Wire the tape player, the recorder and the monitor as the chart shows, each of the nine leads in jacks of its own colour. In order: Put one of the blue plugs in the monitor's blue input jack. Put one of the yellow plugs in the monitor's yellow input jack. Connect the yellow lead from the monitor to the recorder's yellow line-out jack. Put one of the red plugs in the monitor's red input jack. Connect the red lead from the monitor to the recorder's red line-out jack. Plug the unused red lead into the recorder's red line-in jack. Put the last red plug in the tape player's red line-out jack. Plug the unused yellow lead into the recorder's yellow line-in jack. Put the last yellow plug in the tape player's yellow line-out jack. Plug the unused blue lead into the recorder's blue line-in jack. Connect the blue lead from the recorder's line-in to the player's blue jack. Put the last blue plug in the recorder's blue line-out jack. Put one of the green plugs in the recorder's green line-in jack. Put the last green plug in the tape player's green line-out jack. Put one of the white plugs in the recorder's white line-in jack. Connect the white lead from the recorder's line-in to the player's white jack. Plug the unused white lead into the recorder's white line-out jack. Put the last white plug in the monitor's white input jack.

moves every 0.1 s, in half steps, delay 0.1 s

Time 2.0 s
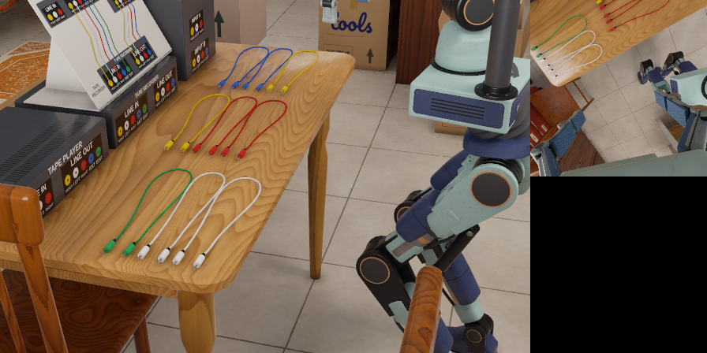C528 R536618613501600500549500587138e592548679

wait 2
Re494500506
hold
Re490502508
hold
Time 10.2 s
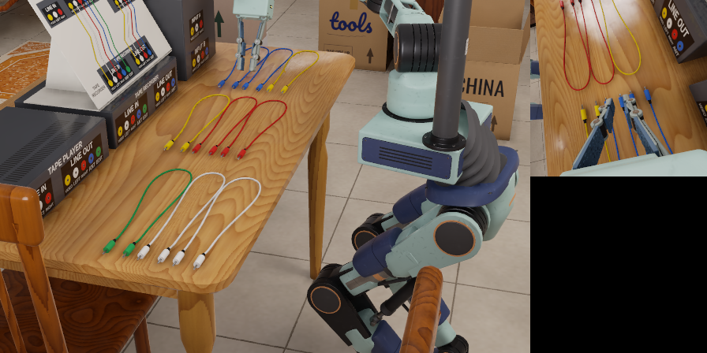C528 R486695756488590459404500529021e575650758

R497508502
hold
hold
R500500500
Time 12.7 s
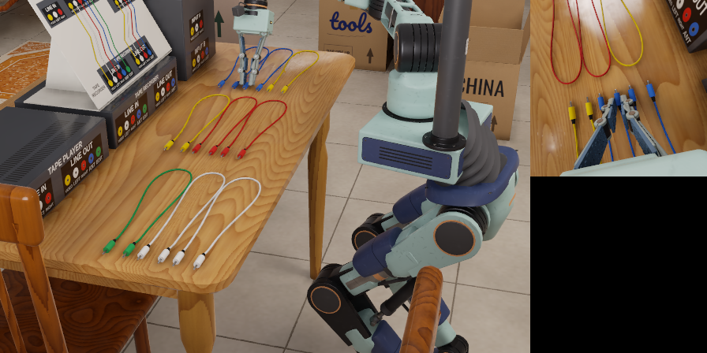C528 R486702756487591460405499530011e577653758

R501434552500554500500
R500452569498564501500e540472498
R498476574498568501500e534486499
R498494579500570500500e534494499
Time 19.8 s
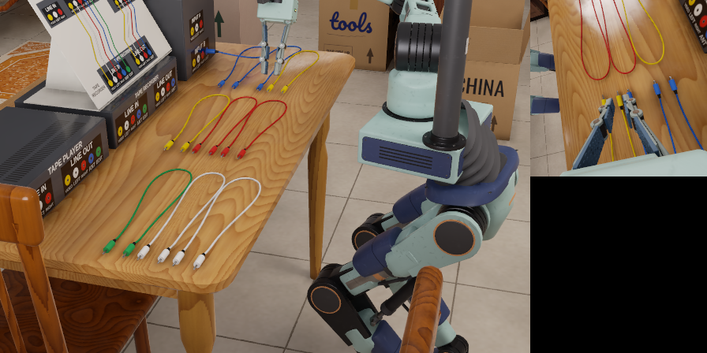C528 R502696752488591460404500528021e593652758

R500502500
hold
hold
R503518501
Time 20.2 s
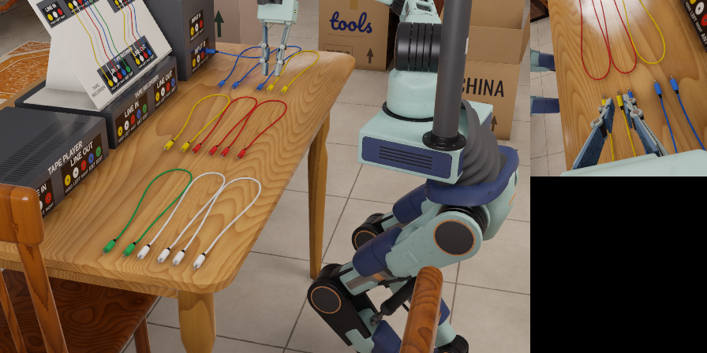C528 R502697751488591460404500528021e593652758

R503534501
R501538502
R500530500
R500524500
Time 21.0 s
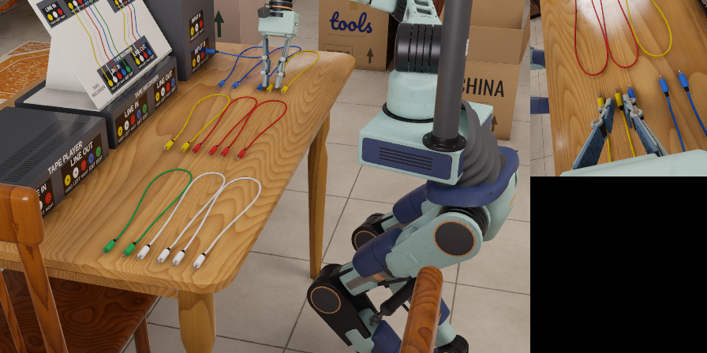C528 R502705752488591459404500528021e594657758

R500508500499500498490
R500508500502500499490
R503508501502500499485
R503506501
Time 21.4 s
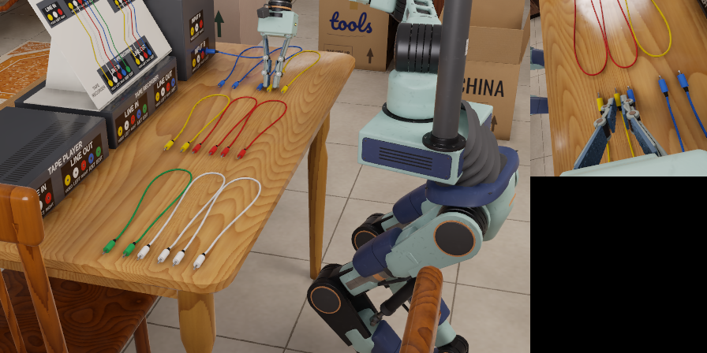C528 R502705752488591460404499528012e594657758

hold
R503506501499500498500
hold
hold
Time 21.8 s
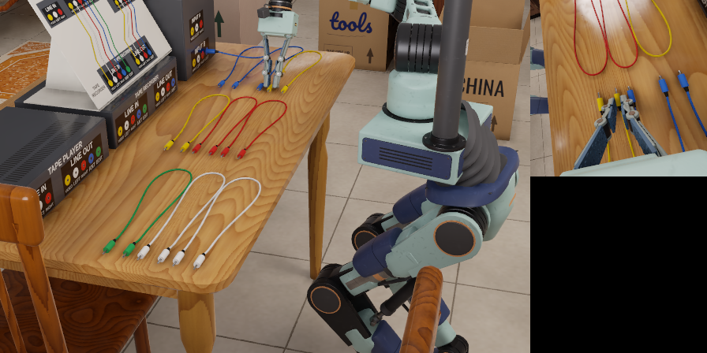C528 R502705752488591459404500528011e594657758

hold
R501480502501506497500
R497452504501514497500e503478501
R483432514500532500500
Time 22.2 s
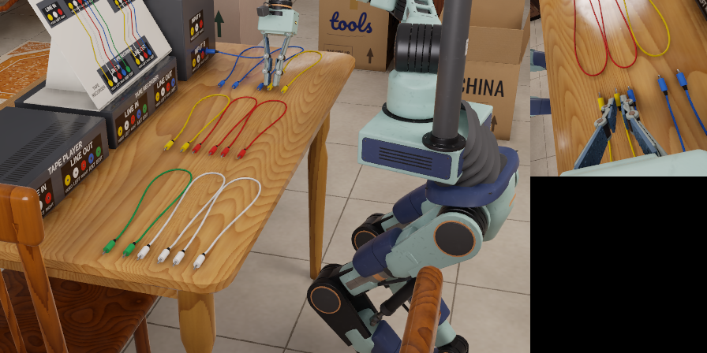C528 R502703752487591460405501531011e594656758

R468436529498552501500
R456454540499564503500
R449472544501568502500e503474498
R446490544501568502500e503484498
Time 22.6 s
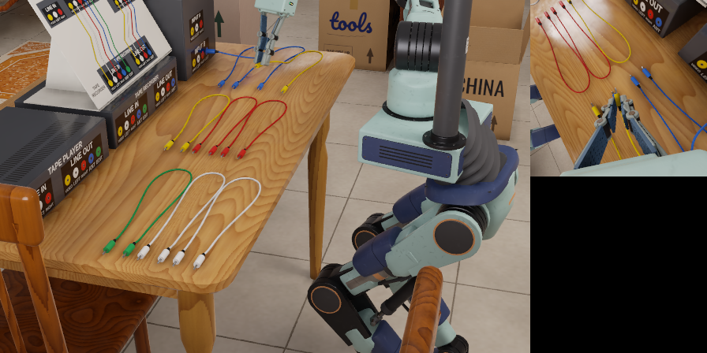C528 R493690760471591470429501570011e595647757

R447500541501568502500e497484499
R446506539501568502500e493482499
R443510537501568502500e484478500
R437512535501568502500e472472499
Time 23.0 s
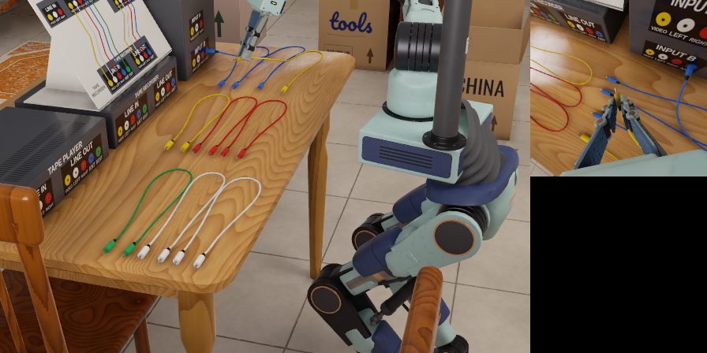C528 R481691768460591488472501596011e593643757

R433516533503568501500e461472499
R429522528503564501500e449474499
R429524524503556501500e437482498
R441522517501538502500e442490498
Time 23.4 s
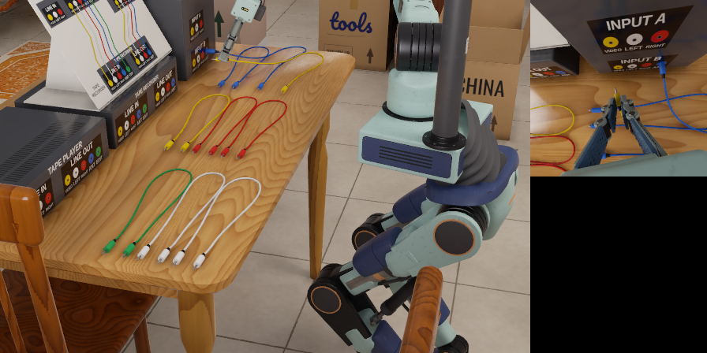C528 R467695775459591507518500598011e582637757

R454520512501522502500e455498498
R473512508501510502500
R486504503
hold
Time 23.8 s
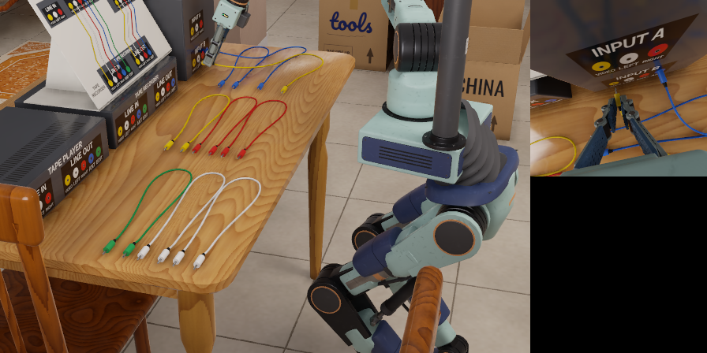C528 R460698777459591511528500596011e575637756

hold
hold
R494502501
R488502502501500497500
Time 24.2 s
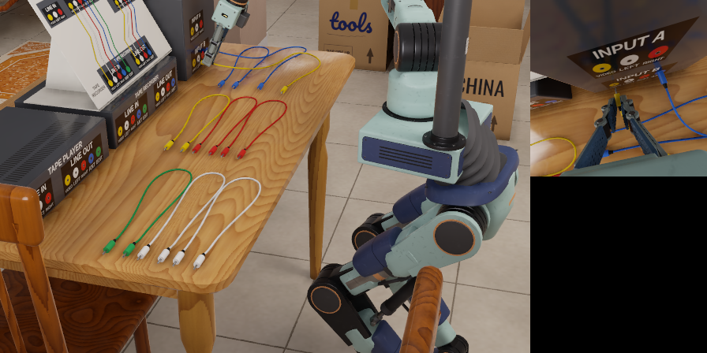C528 R459698777459590512528500596011e574637756

R488502502
R490500503
R490500503
R488500502
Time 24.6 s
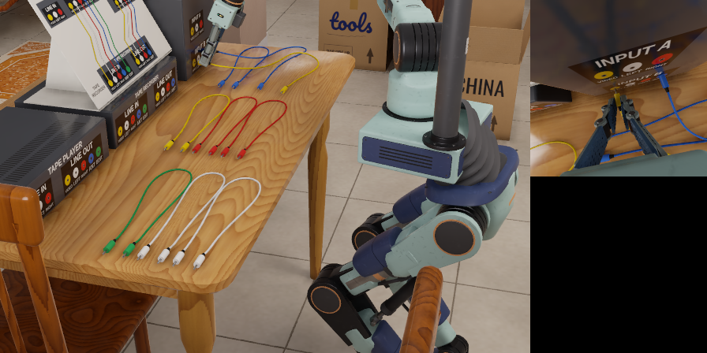C528 R457699777460591512528500596011e571637756

hold
hold
hold
R489500504
R481500506
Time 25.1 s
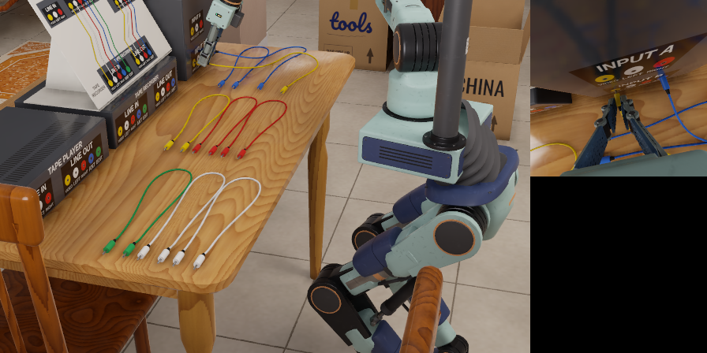C528 R456698778461591512528499596011e570637756

R478500505
R476500506
R478500505
hold
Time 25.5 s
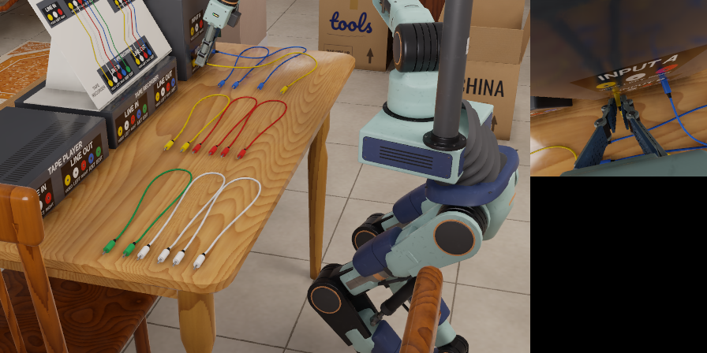C528 R454699778462592511528500596011e566637755

R492500502
R498500501e514508504
R502498499
R504498500
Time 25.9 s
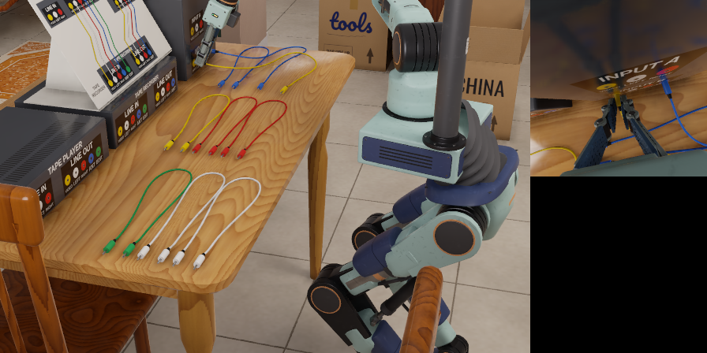C528 R454699778461591512528499596011e568638756

hold
hold
R503498498500500500510
hold
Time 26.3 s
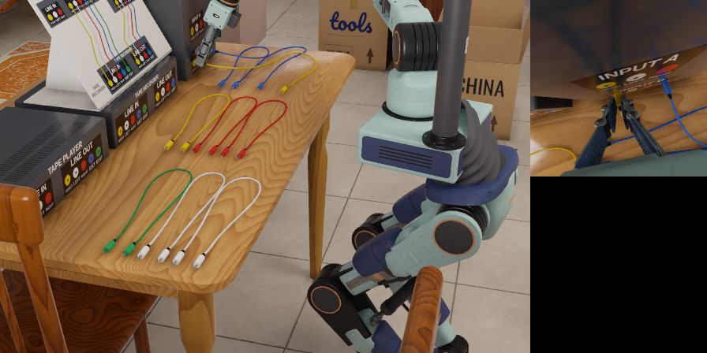C528 R454699778460591512528500596011e569638756

hold
hold
R510492497
R529474491
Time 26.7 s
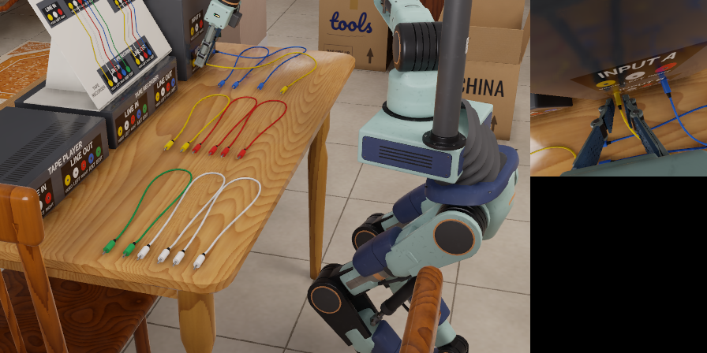C528 R455698778460591512528500596021e570637756

R553462480500488500500
R577464466500466500500e583498504
R588476460500448500500e590518505
R585488459497436499500e575532504
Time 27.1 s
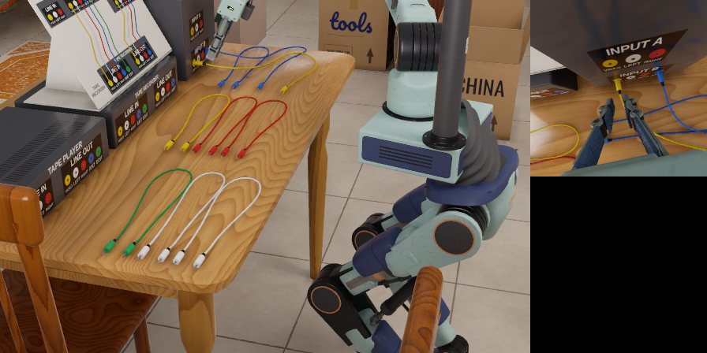C528 R465692773459591508517499599021e581635756

R578496459497430499500e557536503
R572500460497428499500e542538502
R567502460499428498500e526536502
R565502461499430498500e514528501
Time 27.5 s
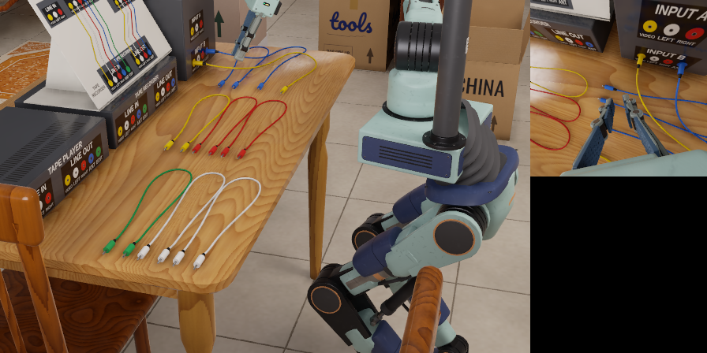C528 R482690765459591488469499595021e595642757

R565504461498430497500e512526500
R569506459499428498500e505524502
R569510459497432499500e507522501
R570516457497438499500e515522498
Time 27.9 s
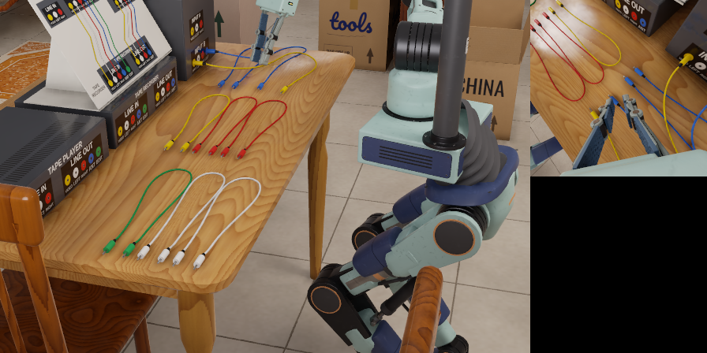C528 R498691755473591468422499562021e600649756

R561522461499450498500e517522497
R548524471499468498500
R530522483498484497500
R512514493
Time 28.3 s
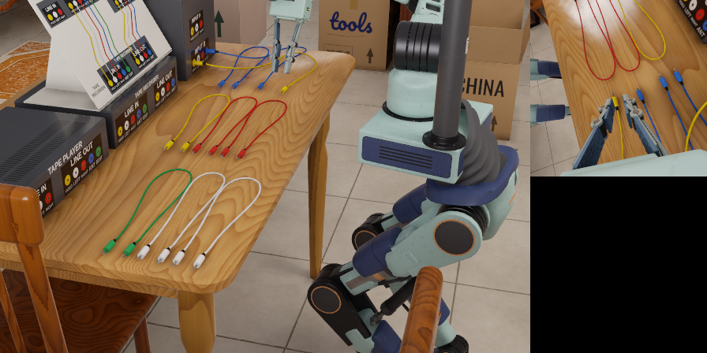C528 R510695748484591461407499536021e604653756

R502508499
R500504500
hold
hold
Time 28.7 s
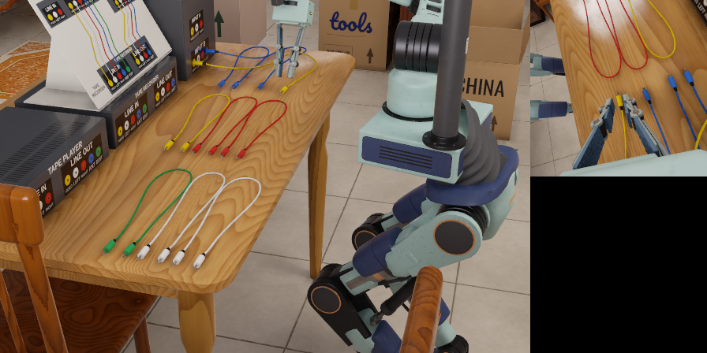C528 R511697748486591460406500535021e604653756

R500518500
R501534502
R501538502
R502532499e502524499
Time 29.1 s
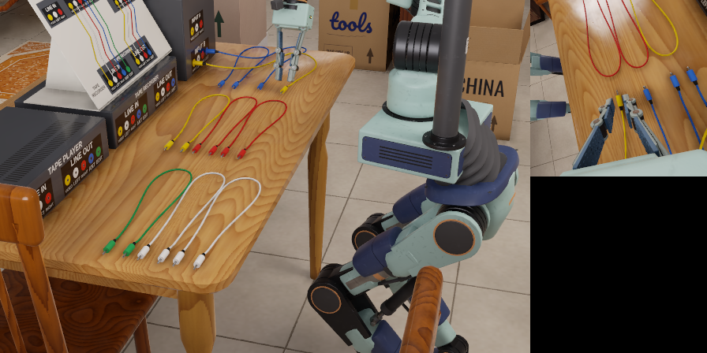C528 R511701748486591460406500535021e604655756

R502524499
R500518500
hold
R500508500
